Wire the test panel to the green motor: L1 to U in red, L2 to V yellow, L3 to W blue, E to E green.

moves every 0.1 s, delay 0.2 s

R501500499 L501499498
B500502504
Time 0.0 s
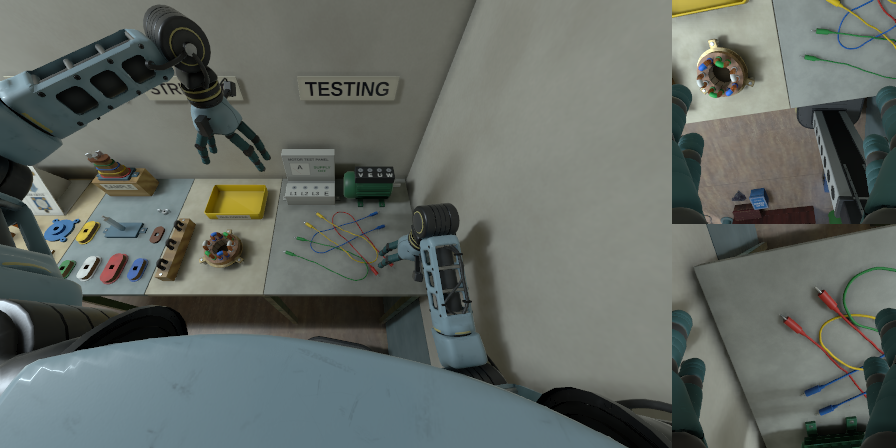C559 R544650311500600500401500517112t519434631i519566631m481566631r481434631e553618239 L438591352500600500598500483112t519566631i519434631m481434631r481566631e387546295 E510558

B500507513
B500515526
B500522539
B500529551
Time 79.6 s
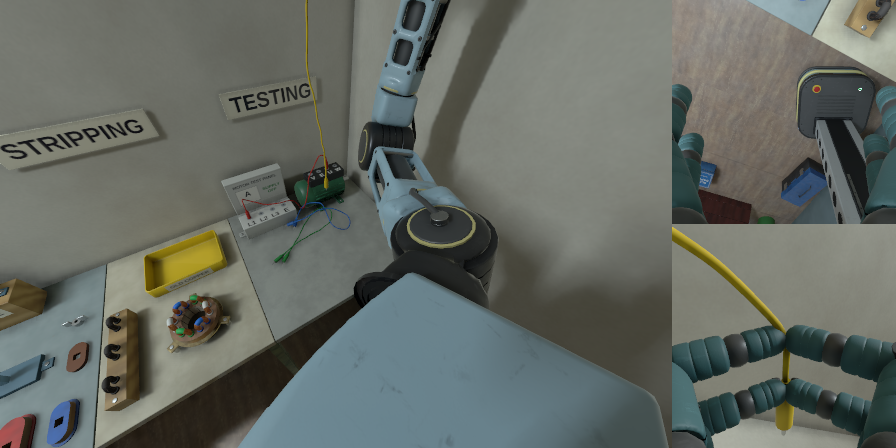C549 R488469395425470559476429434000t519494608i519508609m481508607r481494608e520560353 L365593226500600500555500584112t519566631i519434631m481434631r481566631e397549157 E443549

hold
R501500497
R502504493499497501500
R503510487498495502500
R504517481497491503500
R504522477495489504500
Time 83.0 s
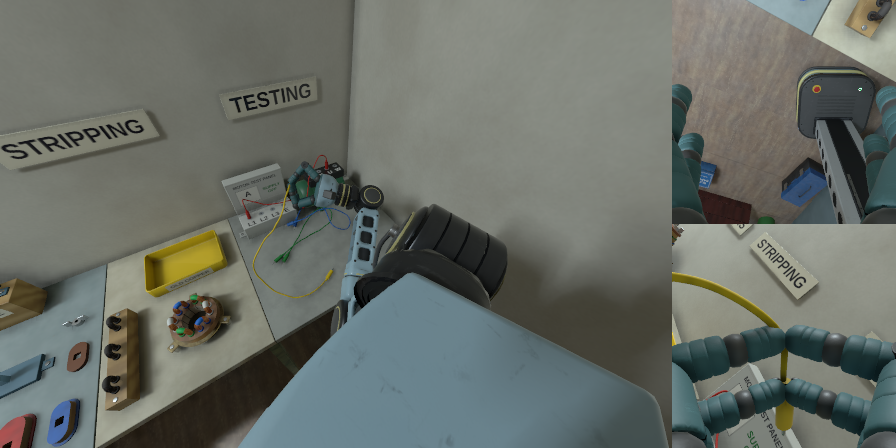C549 R461595367403479511523426563000t519494608i519508609m481508607r481494608e505619287 L365594226500600500555500584112t519566631i519434631m481434631r481566631e397549157 E443549

R468543524476507498500
R468540525476508499500
R468536525476509500500
R468532525477511500500e490497506
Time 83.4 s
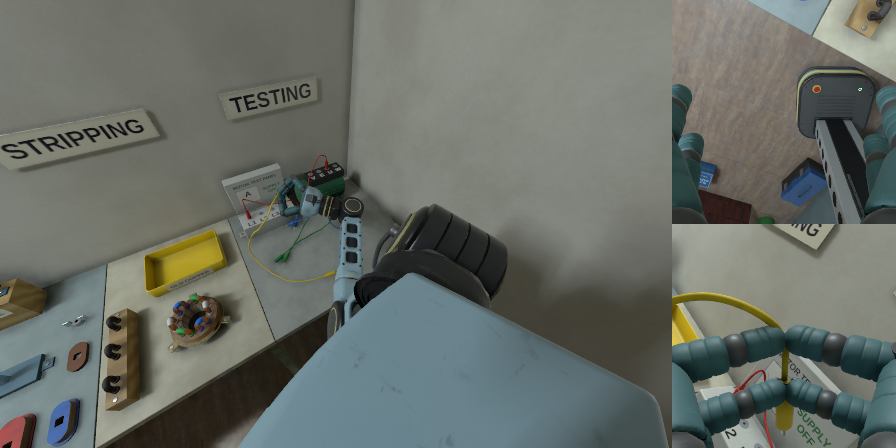C549 R450610375403484521526445579000t519494608i519508609m481508607r481494608e503618287 L365594226500600500555500584112t519566631i519434631m481434631r481566631e397549157 E443549

R468529525477512501500e489496506
R469527526478513502500e487495507
R470523525478513503500e488495509
R470520525479513503500e487494510
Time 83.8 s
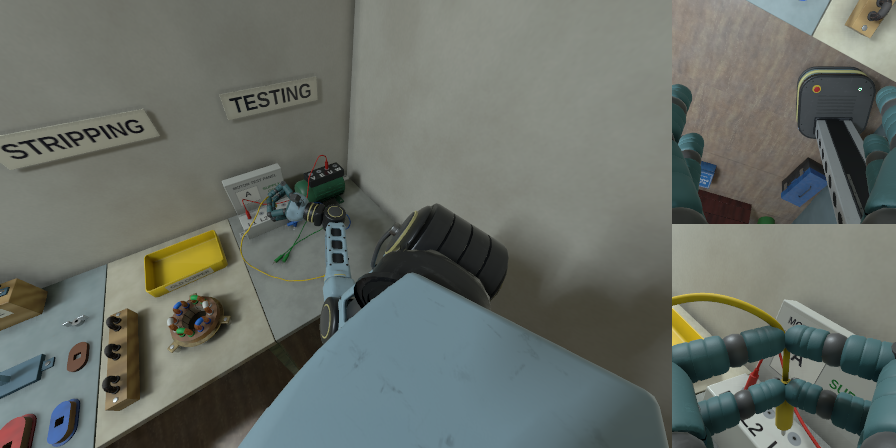C549 R439621383407491534536467587000t519494608i519508609m481508607r481494608e500617289 L365594226500600500555500584112t519566631i519434631m481434631r481566631e397549157 E443549

R473517523481513503500
R476513521484512503500
R481510517487511503500
R485506514489509503500
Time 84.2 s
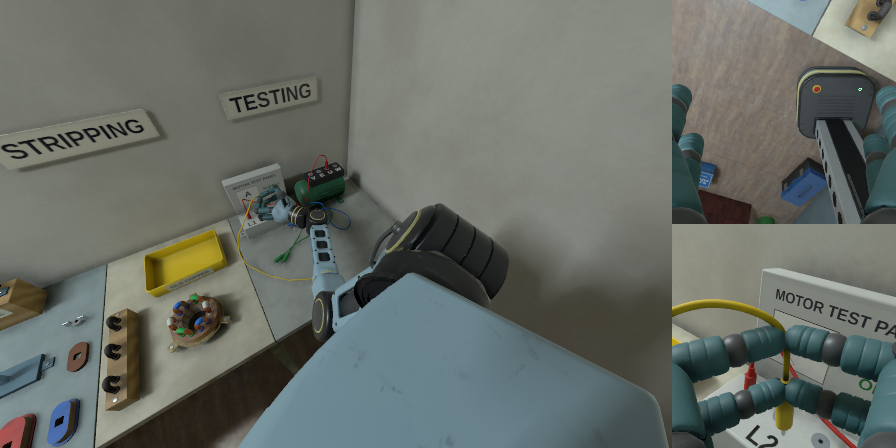C549 R429629392413497549549490586000t519494608i519508609m481508607r481494608e495615292 L365594226500600500555500584112t519566631i519434631m481434631r481566631e397549157 E443549

R491503509
hold
R500500502
hold
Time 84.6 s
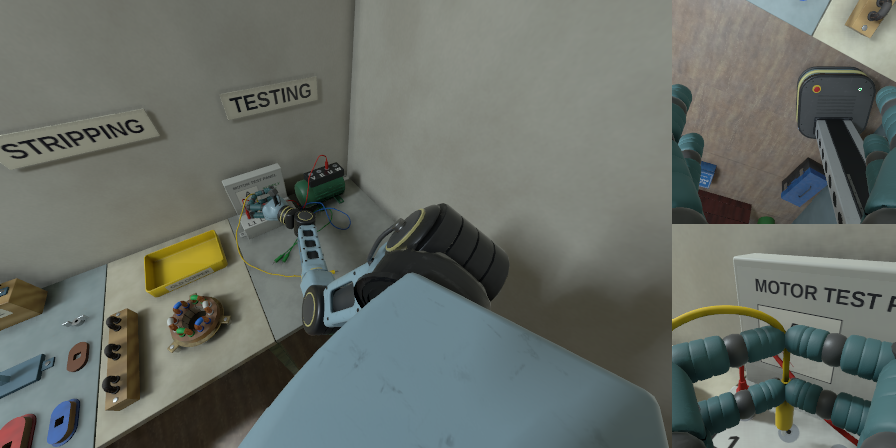C549 R425631395417500556556499583000t519494608i519508609m481508607r481494608e492613293 L365594226500600500555500584112t519566631i519434631m481434631r481566631e397549157 E443549

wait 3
R501499501
hold
R502499501
hold
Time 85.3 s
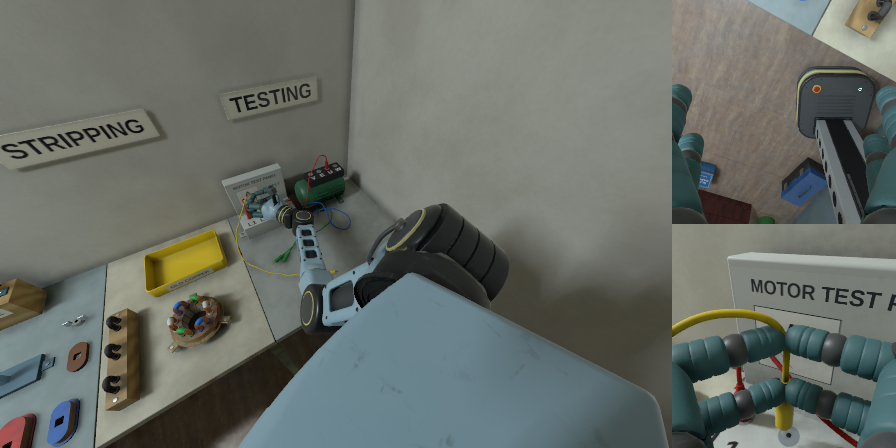C549 R425631396417500556556500583000t519494608i519508609m481508607r481494608e492613294 L365594226500600500555500584112t519566631i519434631m481434631r481566631e397549157 E443549

hold
R501499500
Ri500487489
R501500500
R501503500502500501500
R501506501505500502500
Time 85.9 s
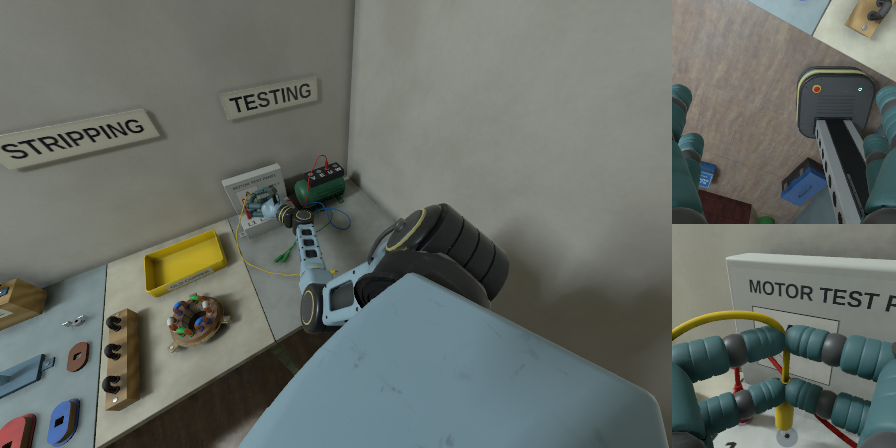C549 R425631396417500556556500583000t519494608i519508609m481508607r481494608e492613294 L365594226500600500555500584112t519566631i519434631m481434631r481566631e397549157 E443549

R500507502
R499507502
R499506502
R499506502
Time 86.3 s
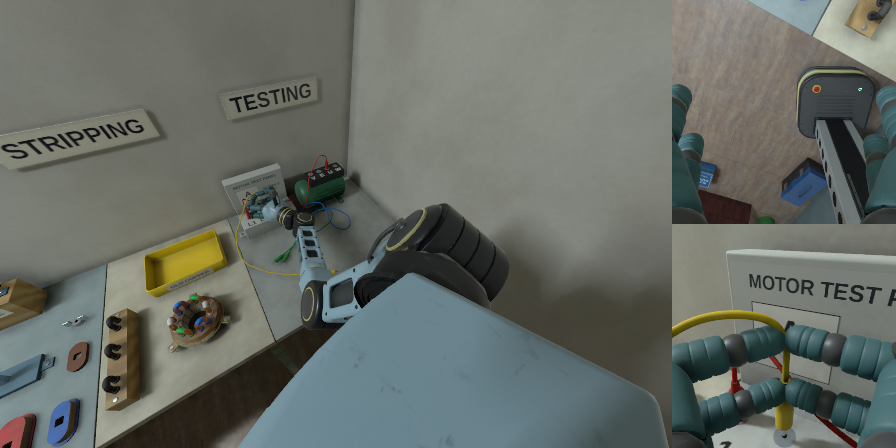C549 R424633396417496556556497583000t519494608i519508609m481508607r481494608e492612296 L365594226500600500555500584112t519566631i519434631m481434631r481566631e397549157 E443549

R500504502
R500504501
R501503500
R502504499
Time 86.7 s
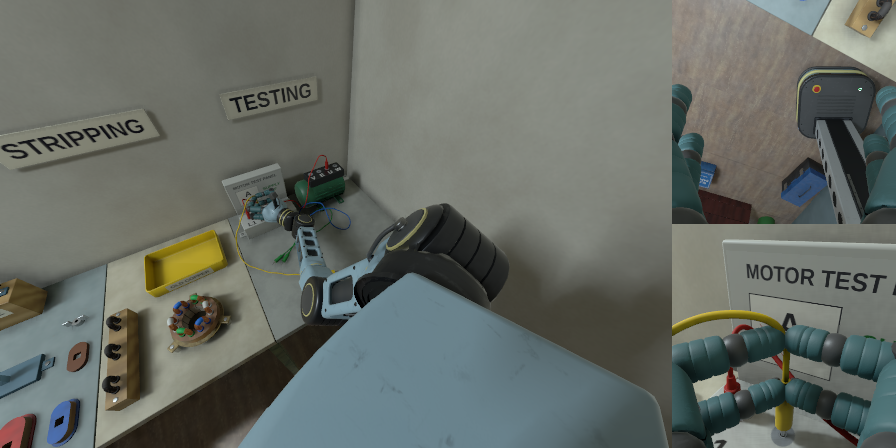C549 R424635397417496556556497583000t519494608i519508608m481508607r481494608e492612297 L365594226500600500555500584112t519566631i519434631m481434631r481566631e397549157 E443549

hold
hold
hold
hold
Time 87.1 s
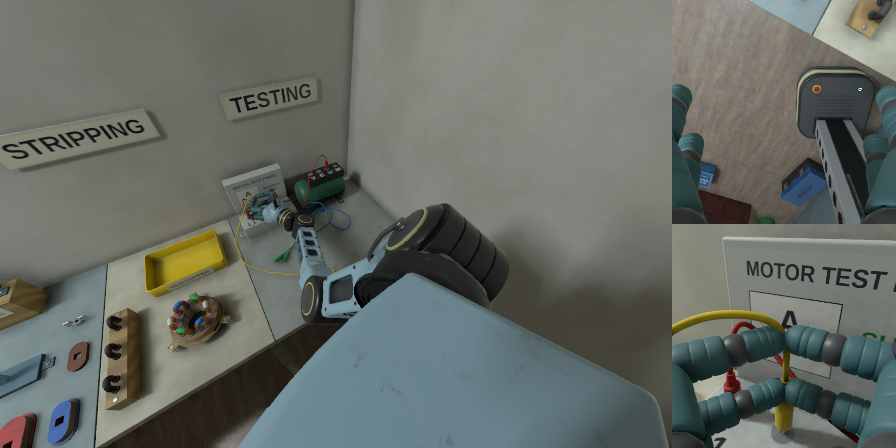C549 R424635397417496556556497583000t519494608i519508608m481508608r481494608e492612298 L365594226500600500555500584112t519566631i519434631m481434631r481566631e397549158 E443549

hold
R501505499
R501508499
R501513499
R501514500
R501515500
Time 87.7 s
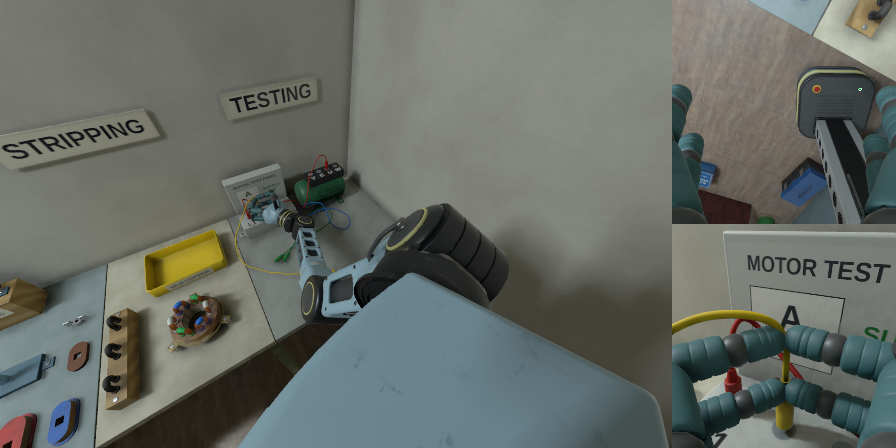C549 R424636397417496556556497583000t519494608i519508608m481508608r481494608e492612298 L365594226500600500555500584112t519566631i519434631m481434631r481566631e397549158 E443549

R501515501
R500512502
R499511502
hold
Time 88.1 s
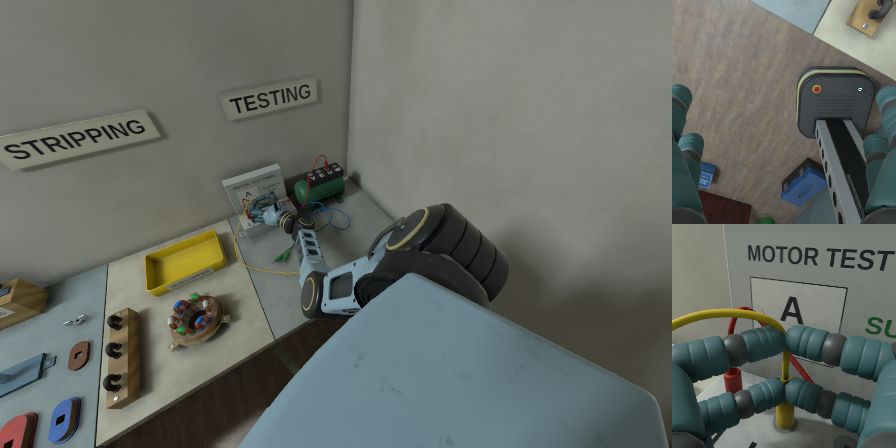C549 R423638398417496556556497583000t519494608i519508608m481508608r481494608e491612301 L364594227500600500555500584112t519566631i519434631m481434631r481566631e396549159 E443549

hold
hold
hold
R500506501
R501501501
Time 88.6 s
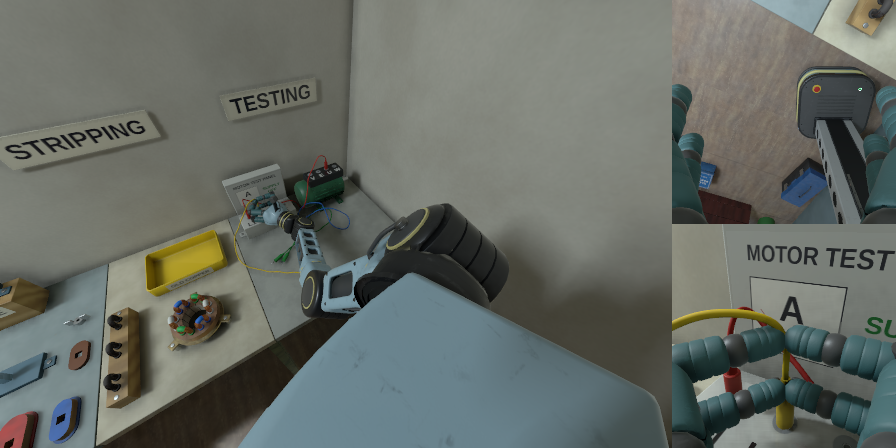C549 R423638399417496556556497583000t519494608i519508608m481508608r481494608e491611302 L364594227500600500555500584112t519566631i519434631m481434631r481566631e396549160 E443549

R501499501
R501497500
R501497500
hold
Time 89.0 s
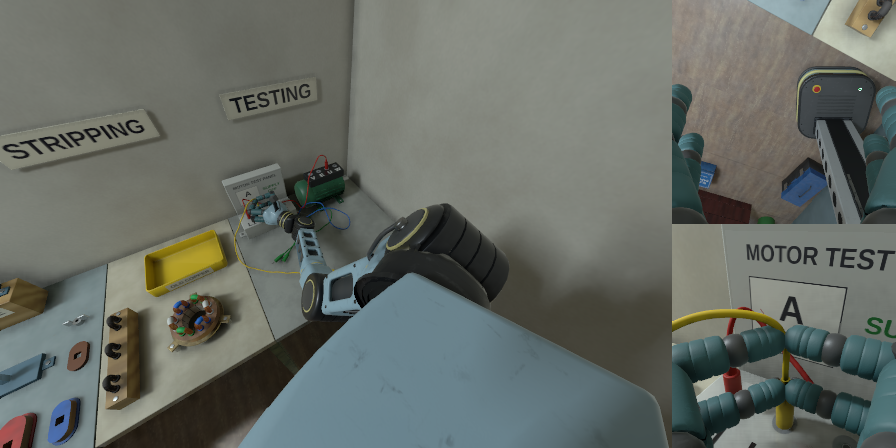C549 R424638397417497556556497583000t519494608i519508608m481508608r481494608e492612299 L365594226500600500555500584112t519566631i519434631m481434631r481566631e397549158 E443549

hold
hold
Rt500507495i500489491m500490492r500509492
Rt500499498i500497496m500498497r500501497
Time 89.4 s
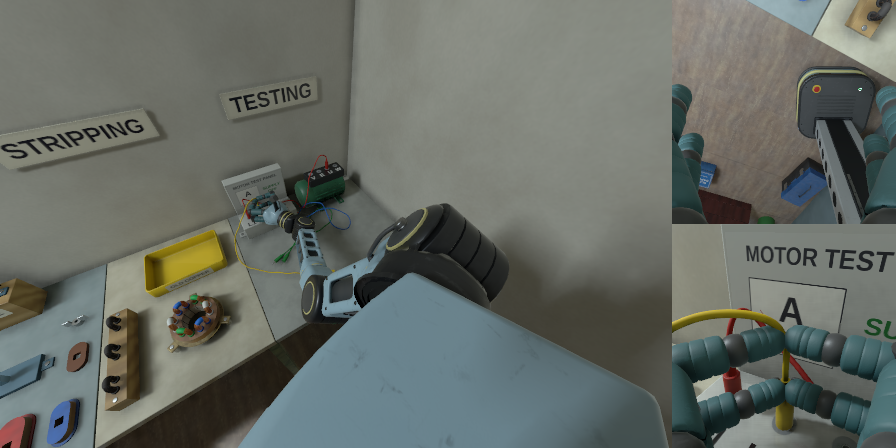C549 R424637397417497556556497583000t519494608i519508608m481508608r481494608e492612298 L365593226500600500555500584112t519566631i519434631m481434631r481566631e397549157 E443549

Rt500491500i500507499m500508500r500491500
Rt500488501i500511501m500511502r500487502
Rt500488501i500513501m500513502r500486502
Rt500491501i500508502m500508502r500492502
Ri500503500m500503500r500497500
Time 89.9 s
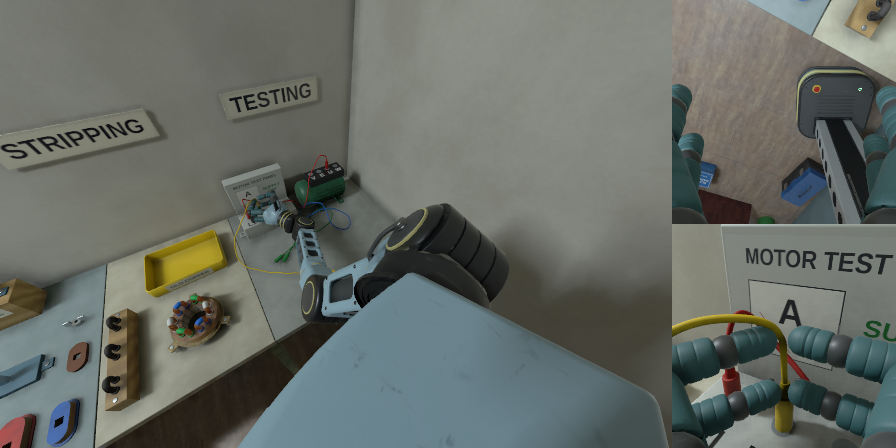C549 R424637397417496556556497583017t519483609i519516609m481516609r481484609e492612298 L365593226500600500555500584112t519566631i519434631m481434631r481566631e397549157 E443549

hold
R504498498500499499500
R508497495499496497500
R514495491499493493500t500501500
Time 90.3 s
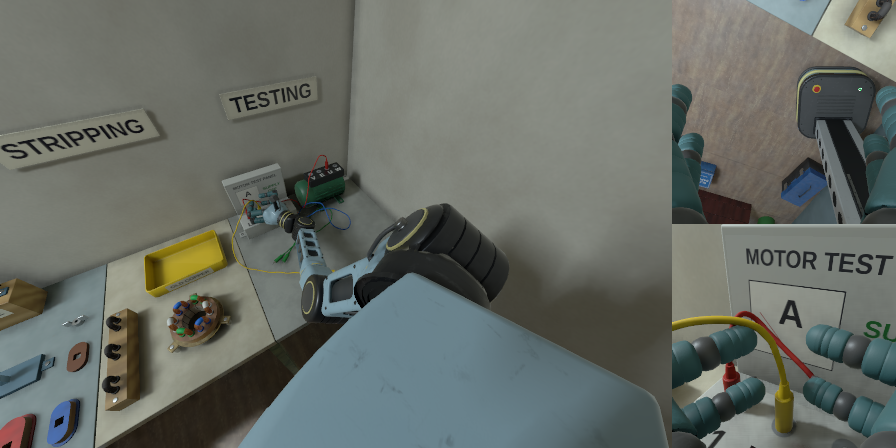C549 R424637397417497556556497583025t519478609i519519609m481519609r481481609e492612298 L365594226500600500555500584112t519566631i519434631m481434631r481566631e397549157 E443549

R521494487499490490500
R527494482498488486500t500502500
R531495478498486483500t500502500
R533496475498485481500t500502500
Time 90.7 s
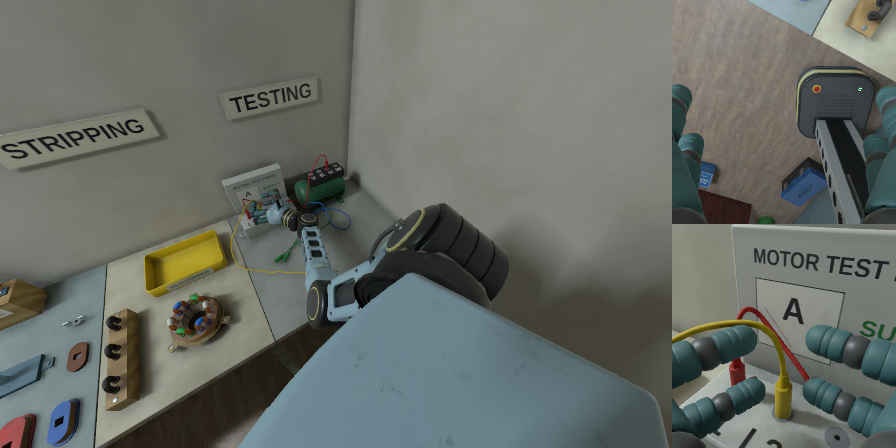C549 R429636393412506548548493588024t519479609i519519609m481519609r481481609e498615295 L365594226500600500555500584112t519566631i519434631m481434631r481566631e397549157 E443549

R534498474499484480500
R535500472500485480500
R535502471500486479500
R535504469501487478500
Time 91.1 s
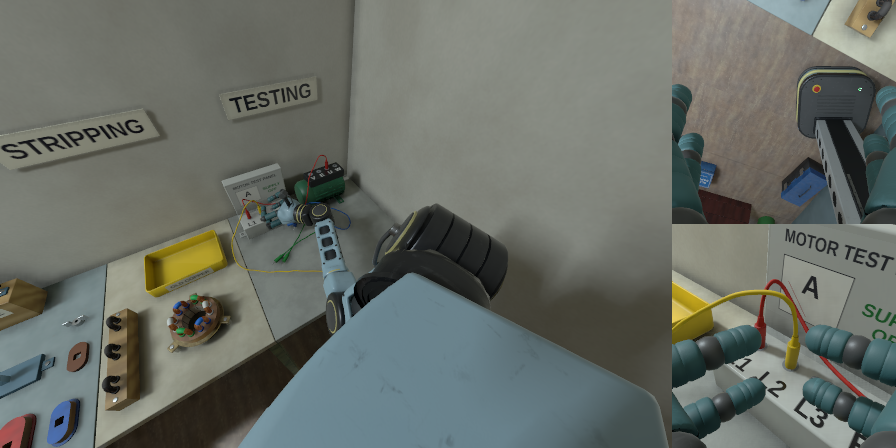C549 R439635385409526533531486594022t519481609i519519609m481519609r481481609e508619292 L365594226500600500555500584112t519566631i519434631m481434631r481566631e397549157 E443549

R535506469501487478500
R535508468501488477500e527504493
R534510468501489477500e525503491
R533512467501490476500
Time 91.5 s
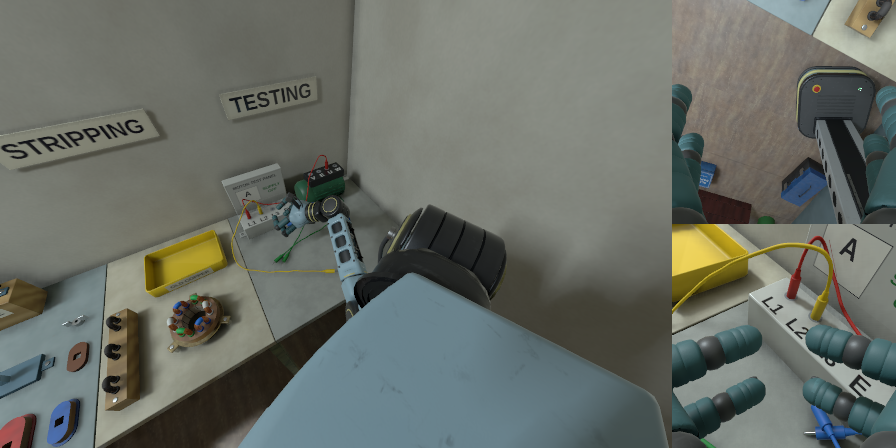C549 R449637376413544523515480597022t519481609i519519609m481519609r481481609e518621289 L365594226500600500555500584112t519566631i519434631m481434631r481566631e397549157 E443549

R532514467502491476500
R532515467501493475500
R531516468501494475500
R529517469500496475500
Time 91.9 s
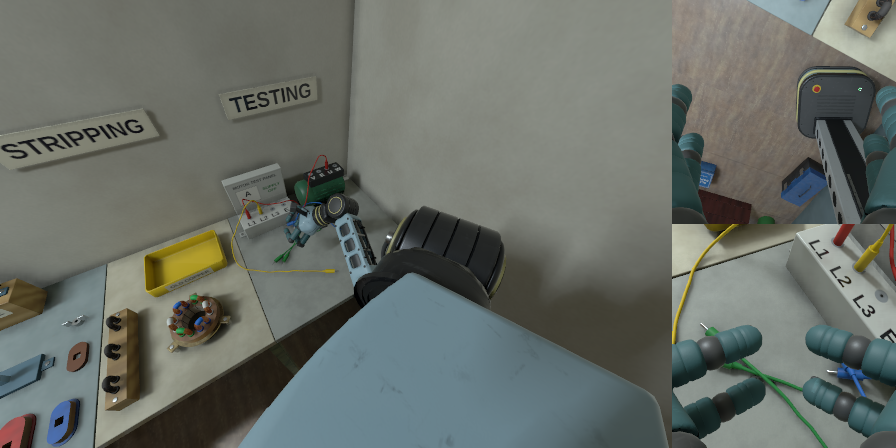C549 R461642364428568516498476597022t519481609i519519609m481519609r481481609e526621285 L365593226500600500555500584112t519566631i519434631m481434631r481566631e397549157 E443549

R528518470499497475500
R526518471498498474500
R524518472497500474500
R522518474496501475500
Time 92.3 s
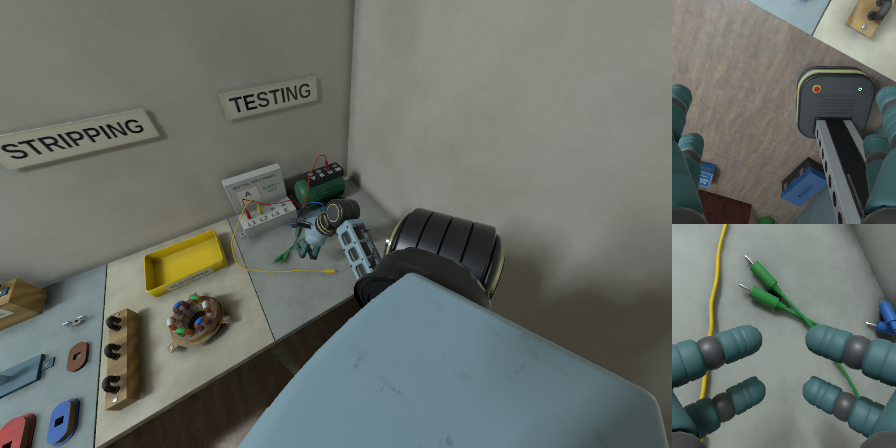C549 R469647355446583513489477597022t519481609i519519609m481519609r481481609e532621281 L365593226500600500555500584112t519566631i519434631m481434631r481566631e397549157 E443549

R521517477495503475500
R519517479494504476500
R517516482492505476500
R515514485492506478500
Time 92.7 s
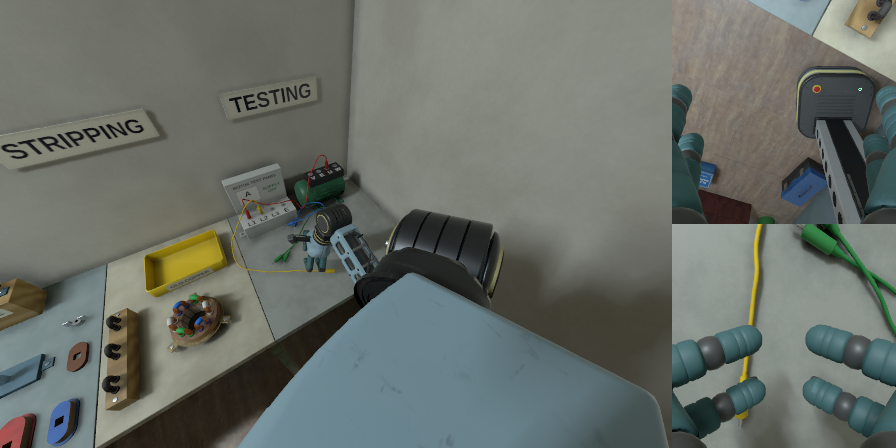C549 R476653347471595510485485598022t519481609i519519609m481519609r481481609e534621281 L365593226500600500555500584112t519566631i519434631m481434631r481566631e397549158 E443549

R512512488492506481500
R509508491493505486500
R505505495
R503502498
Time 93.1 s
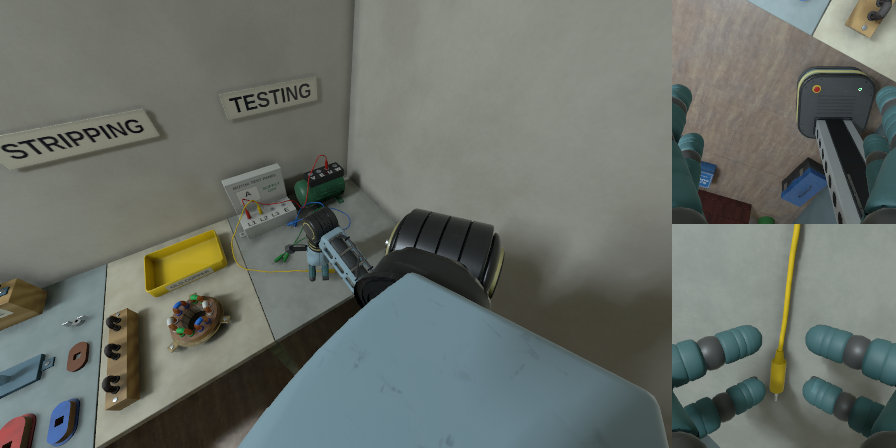C549 R482658342497600502490497599022t519481609i519519609m481519609r481481609e532621284 L365593226500600500555500584112t519566631i519434631m481434631r481566631e397549157 E443549

hold
hold
hold
hold
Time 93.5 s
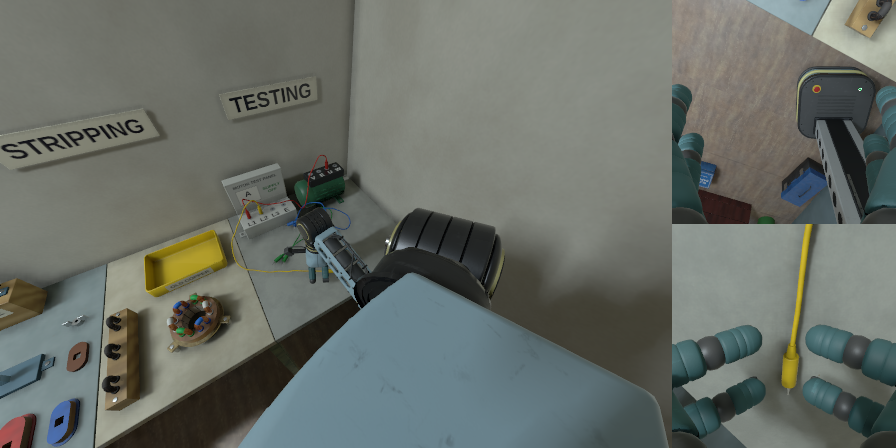C549 R482659341500600500491500600022t519481609i519519609m481519609r481481609e531621284 L365593226500600500555500584112t519566631i519434631m481434631r481566631e397549157 E443549

R501501500
hold
R501501499
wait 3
R500505502500502500500
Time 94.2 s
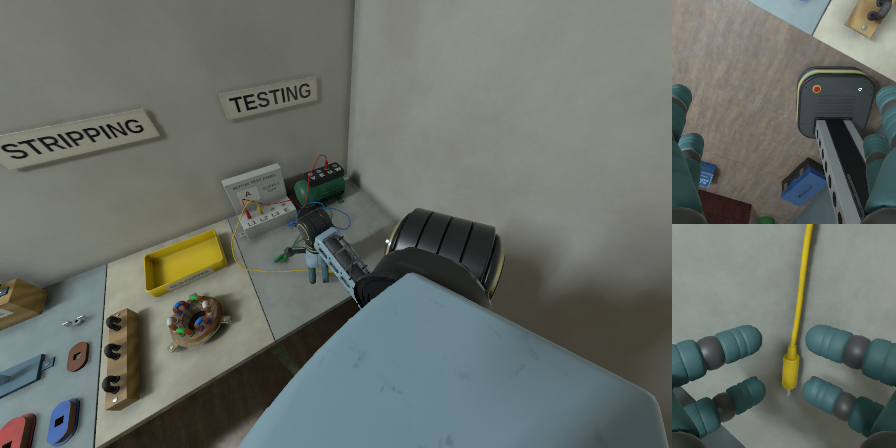C549 R482659341500600500491500600022t519481609i519519609m481519609r481481609e531621284 L365593226500600500555500584112t519566631i519434631m481434631r481566631e397549157 E443549

R499511503500503500500
R498517505500505500500
R498520505500505500500
R499520504
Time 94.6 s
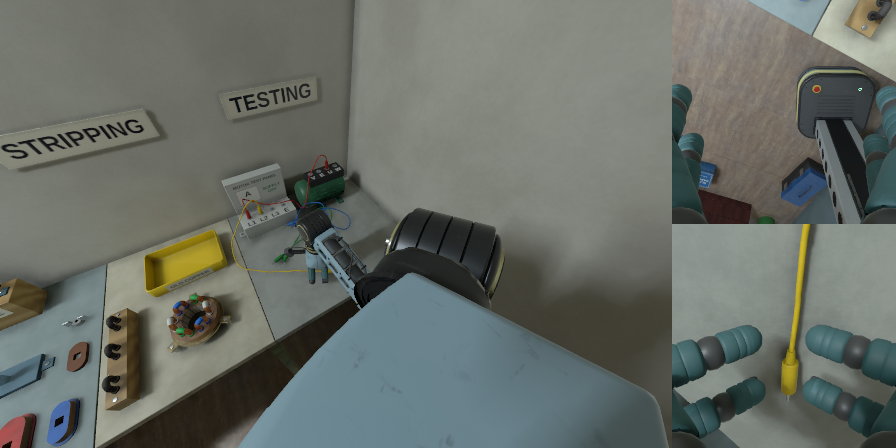C549 R482663342500600500495500600022t519481609i519519609m481519609r481481609e530621284 L365593226500600500555500584112t519566631i519434631m481434631r481566631e397549157 E443549

R500518502
R500513500
hold
R501503499
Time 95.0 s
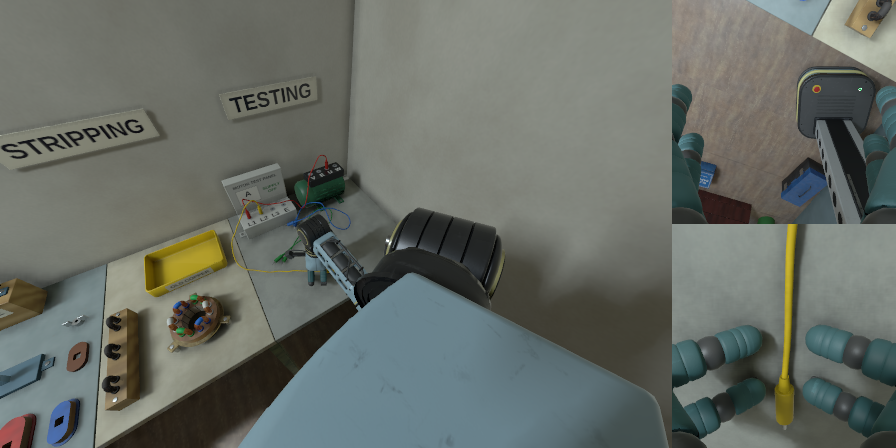C549 R481668343500600500497500600022t519481609i519519609m481519609r481481609e529621284 L365593226500600500555500584112t519566631i519434631m481434631r481566631e397549157 E443549

Ri500500501m500500501r500500501
hold
Rt500499501
Rt500504501i500496501m500496501r500504501
hold
R501503500t500504501i500495501m500495501r500504501
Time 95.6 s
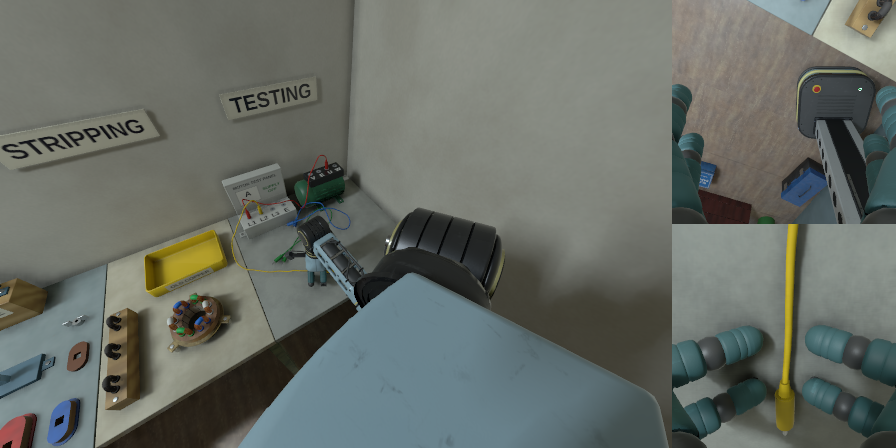C549 R481668343500600500497500600020t519482609i519518609m481518609r481482609e529621284 L365594226500600500555500584112t519566631i519434631m481434631r481566631e397549158 E443549

Rt500505500i500495500m500495500r500505500
Rt500505500i500495500m500495500r500505500
Ri500495500m500495500
Rt500504501i500496501m500496501r500504501
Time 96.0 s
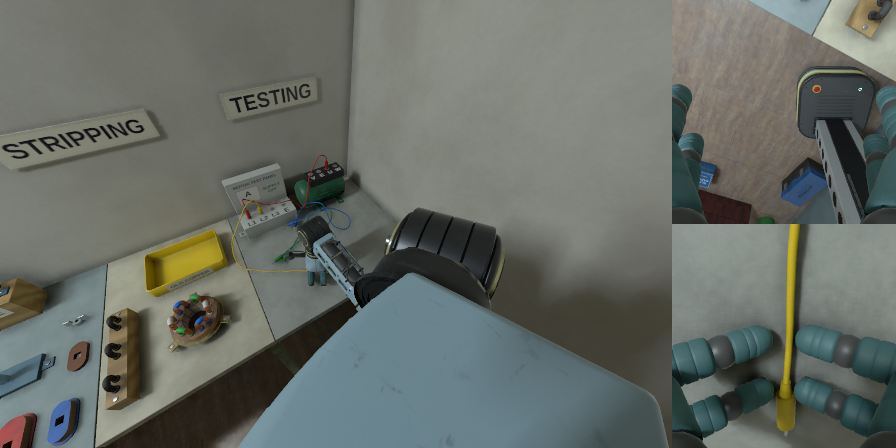C549 R481668343500600500497500600008t519488608i519512608m481512608r481487608e529621284 L365594226500600500555500584112t519566631i519434631m481434631r481566631e397549158 E443549

Rt500504501i500496501m500496501r500504501
Rt500504501i500496501m500501501r500499501
Rt500505500i500495500
Rt500505500i500495500m500502500
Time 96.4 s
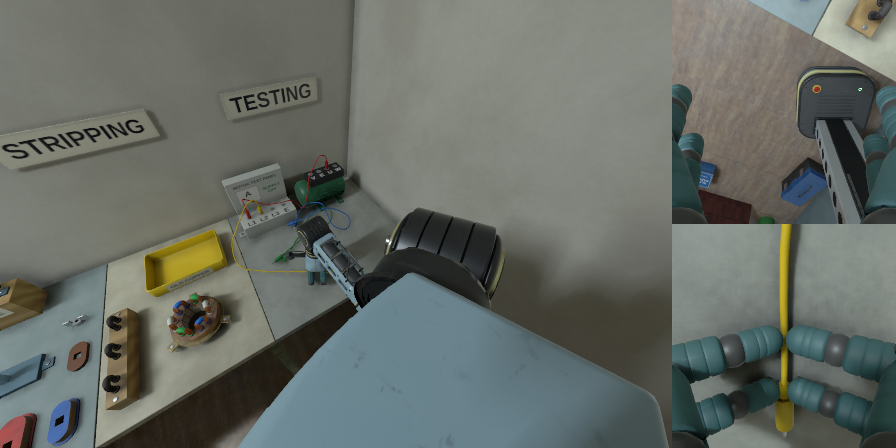C549 R481668343500600500497500600000t519493609i519508609m481510609r481489609e529621285 L365594226500600500555500584112t519566631i519434631m481434631r481566631e397549158 E443549

Rt500501499i500498499m500497499r500503499
Rt500504496i500492494m500491495r500509495
Rt500507493i500487489m500486490r500514490
R502502500t500509493i500486489m500486490r500514490
R501496500
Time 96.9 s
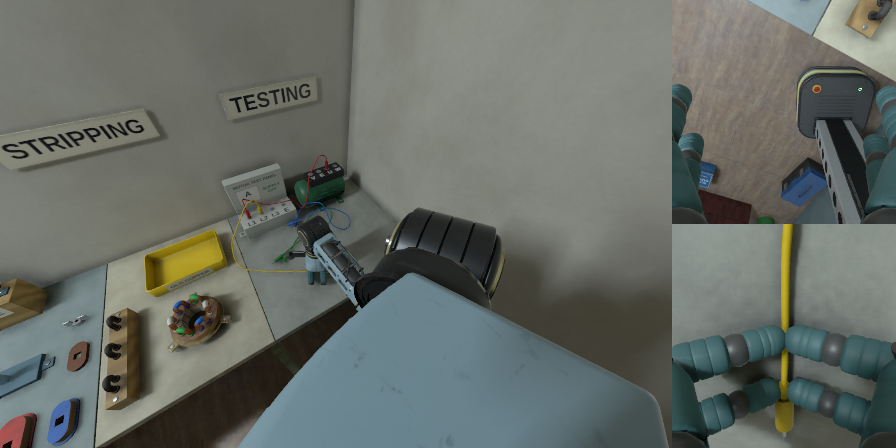C549 R481668343500600500497500600000t519494608i519507608m481508608r481491608e529621284 L365594226500600500555500584112t519566631i519434631m481434631r481566631e397549158 E443549

R501489500
R501481500
R501476500t500507495i500489492m500491493r500509493
R501480500t500504497i500493495m500494496r500506496
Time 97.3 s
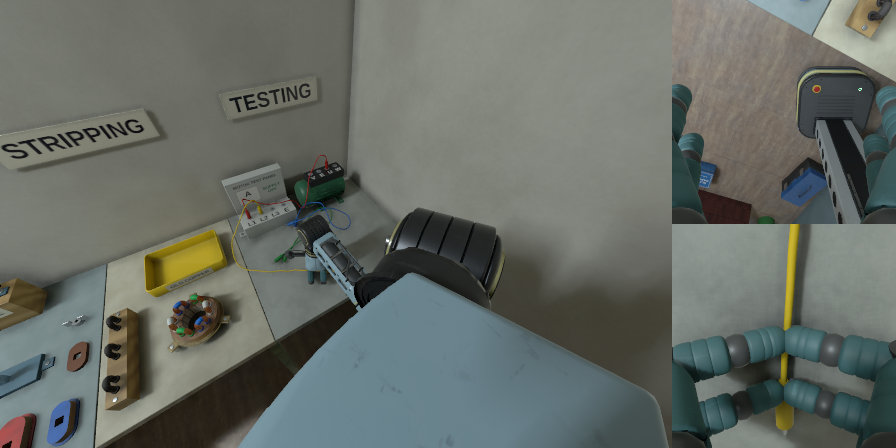C549 R481665343500600500497500600000t519495608i519506608m481507608r481493607e529621284 L365593226500600500555500584112t519566631i519434631m481434631r481566631e397549157 E443549

Rt500503498i500494496m500496497r500504497
hold
Rt500504498r500505497
Rm500495497
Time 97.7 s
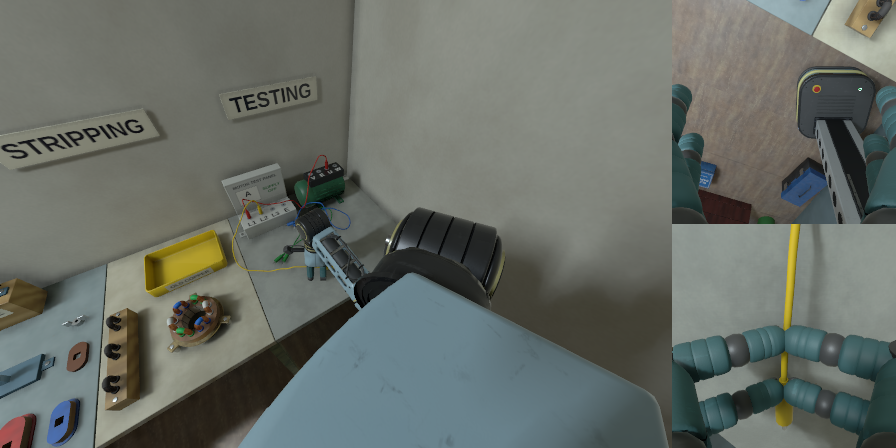C549 R481661343500600500497500600000t519494608i519507609m481507608r481492608e529621285 L365593226500600500555500584112t519566631i519434631m481434631r481566631e397549157 E443549

hold
R501498500
R501491503503501504500
R501482507506501508500
R502473512508502513500
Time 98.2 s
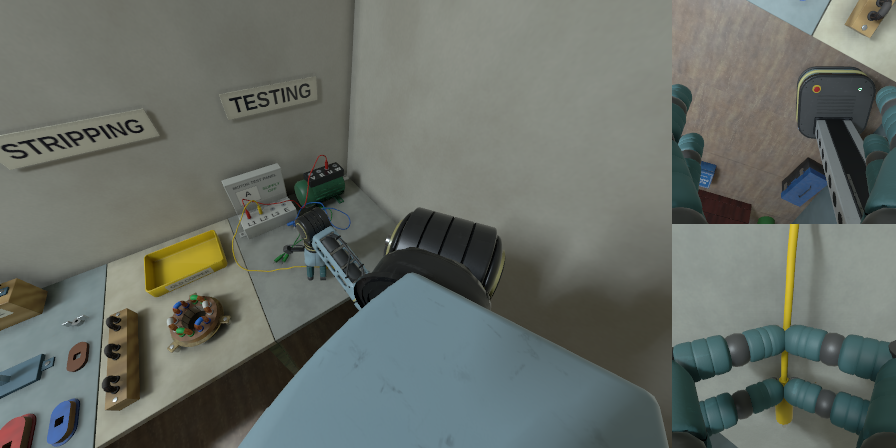C549 R481660343499600501497499600000t519495609i519507609m481507608r481492608e529621285 L365593226500600500555500584112t519566631i519434631m481434631r481566631e397549157 E443549

R502466516510502516500
R502461522511504518500
R502458526512504520500t500505496i500492494m500493495r500507495
R502458531512505521500t500506495i500491493m500492494r500508494
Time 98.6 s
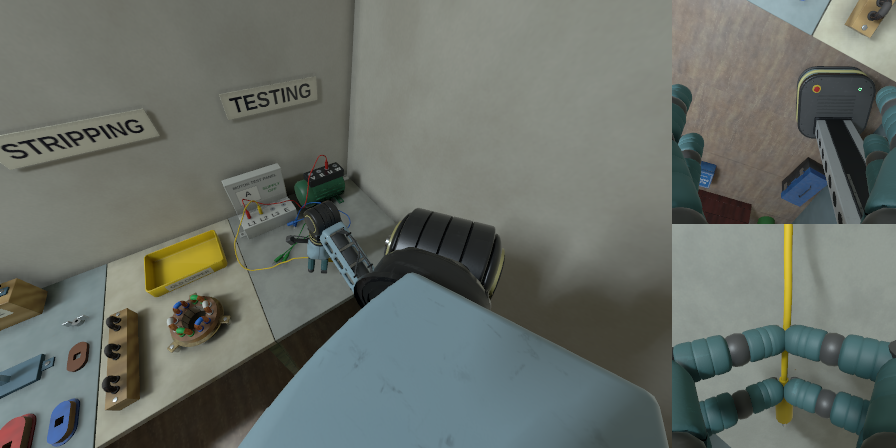C549 R481649349481597513502488599000t519495609i519507609m481507608r481492608e531621282 L365593226500600500555500584112t519566631i519434631m481434631r481566631e397549157 E443549

R502458535512506522500t500507495i500489492m500491493r500509493
R502460538511507522500t500507494i500488491m500490492r500510492
R503461540510507522500t500508494i500487490m500488491r500512491
R502463543510508523500t500509493i500487489m500488490r500512490
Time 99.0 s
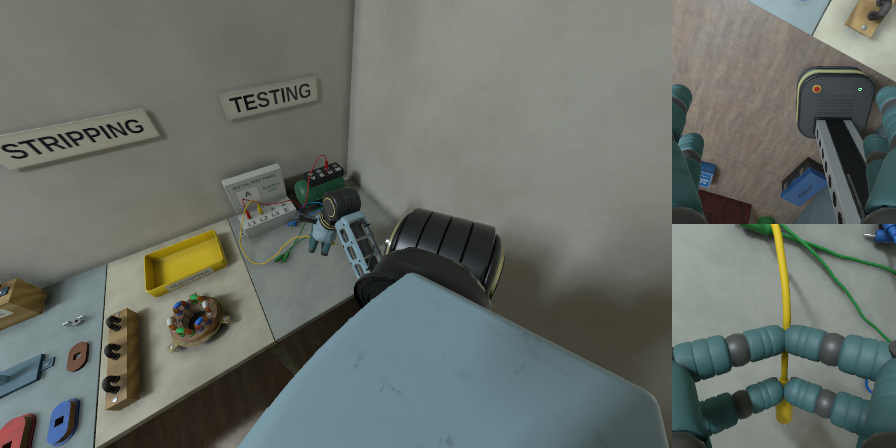C549 R480637359462589524511478597000t519495609i519507609m481507608r481492608e530621283 L365593226500600500555500584112t519566631i519434631m481434631r481566631e397549157 E443549

R502465545510508523500
R502468547509509523500
R501469549508509523500
R500472550508510523500
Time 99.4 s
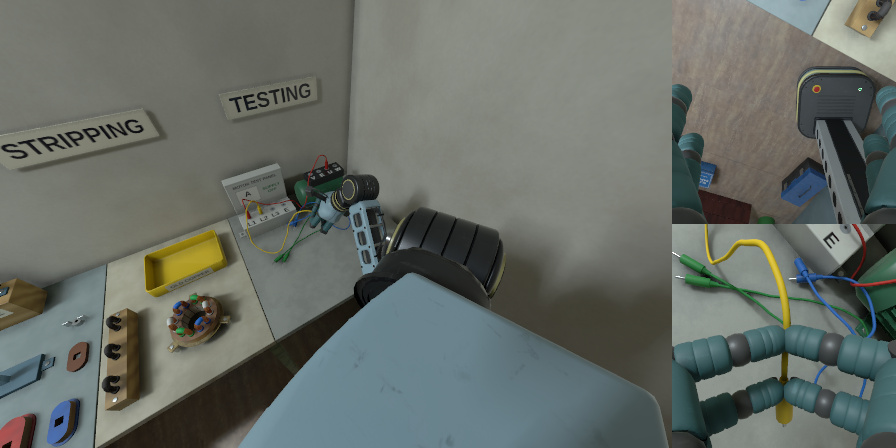C549 R480625374444574537525473593000t519495608i519506609m481507608r481492608e525621288 L365593226500600500555500584112t519566631i519434631m481434631r481566631e397549157 E443549

R500474551508511523500
R499477551507511522500
R498479551507512522500
R496482551507512522500
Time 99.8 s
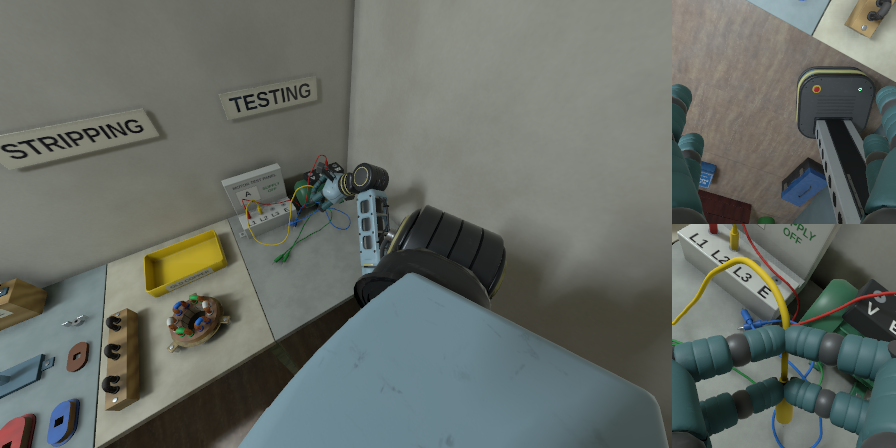C549 R480616390432555548541475587000t519495608i519506609m481507608r481492608e520620296 L365593226500600500555500584112t519566631i519434631m481434631r481566631e397549157 E443549

R494485550506513522500
R492489549506513522500
R491492548506514522500
R489496545506514521500
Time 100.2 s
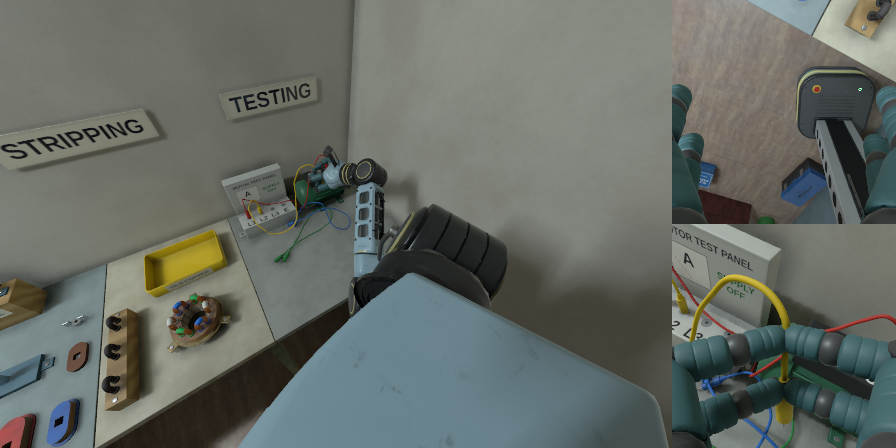C549 R477610409428532562560483578000t519495608i519506609m481507608r481492608e513618302 L365593226500600500555500584112t519566631i519434631m481434631r481566631e397549157 E443549

R488500542506514520500
R486503537506513519500
R485505532506513517500
R486507525505511515500
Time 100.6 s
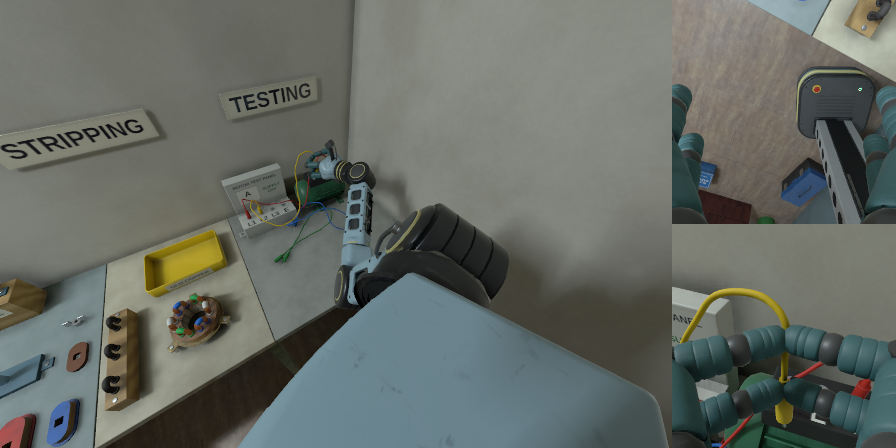C549 R474609421432514572572492569000t519495608i519506609m481507608r481492608e506615307 L365593226500600500555500584112t519566631i519434631m481434631r481566631e397549157 E443549

R488507519504510512500
R492506511
hold
Rt500506495i500490492m500491493r500509493
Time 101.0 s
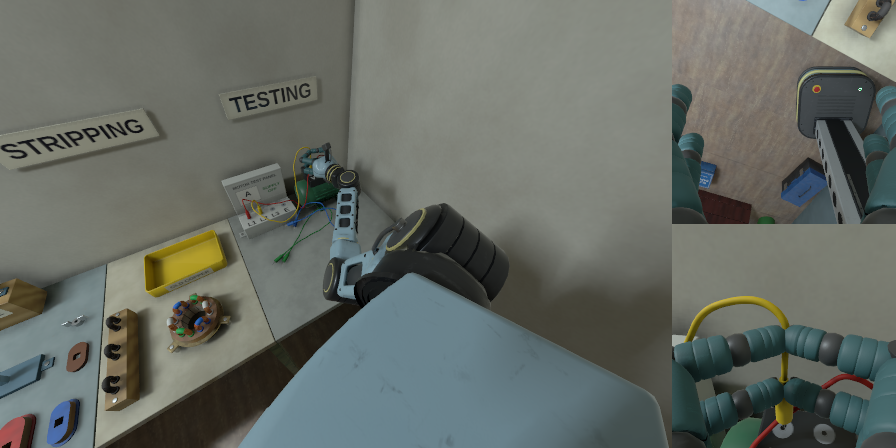C549 R470611429439501579579500561000t519495608i519506609m481507608r481492608e501613308 L365593226500600500555500584112t519566631i519434631m481434631r481566631e397549157 E443549

Rt500504497i500494495m500495496r500505496
hold
hold
hold
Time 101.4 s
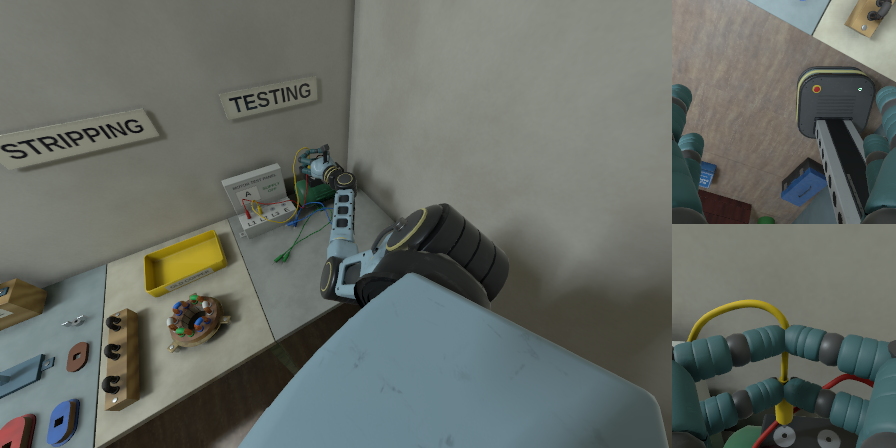C549 R470611429440500580580500560000t519495609i519507609m481507608r481492608e501613309 L365593226500600500555500584112t519566631i519434631m481434631r481566631e397549157 E443549

Rt500504497
hold
R501499499
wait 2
R499503500499500497500
R498506500498500494500
R498507501498500494500
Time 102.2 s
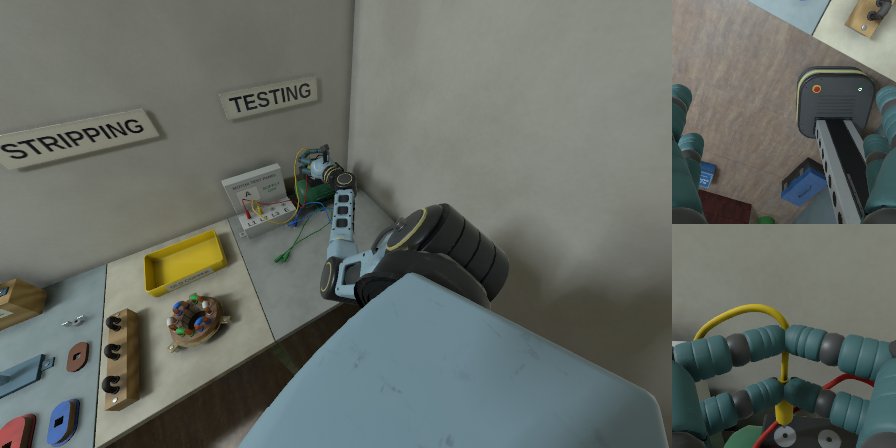C549 R470611429440501580580500560000t519495609i519507609m481507608r481492608e501613308 L365593226500600500555500584112t519566631i519434631m481434631r481566631e397549157 E443549

R499507501
R499506502499500498500
R499506502
R500505501
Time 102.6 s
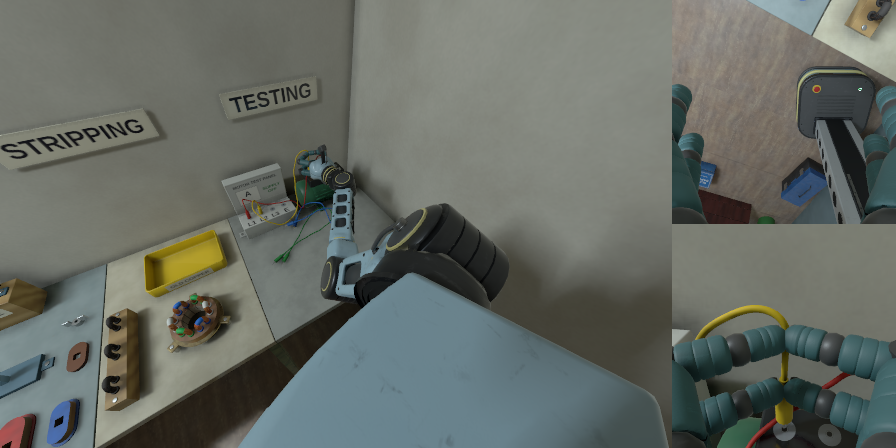C549 R469614430440505580580496560000t519495609i519507609m481507608r481492608e501613309 L365593226500600500555500584112t519566631i519434631m481434631r481566631e397549157 E443549

hold
R501503499
R502503499
R501503499
